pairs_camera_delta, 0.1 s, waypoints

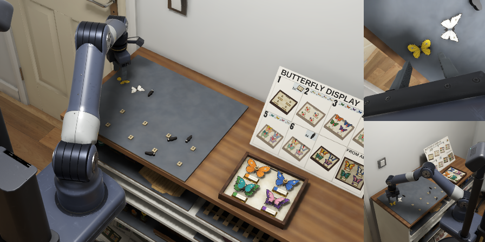R -240 -189 2089, -3 69 72, 51 63 -59, 56. Base. Camera 1443, 3 -69 -72

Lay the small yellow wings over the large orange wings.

position x=-3 y=+6 z=+11 rotation rx=+0.3 ry=-0.2 rz=+0.0 | base forward=+0 left=+0 turn_left=+0.0
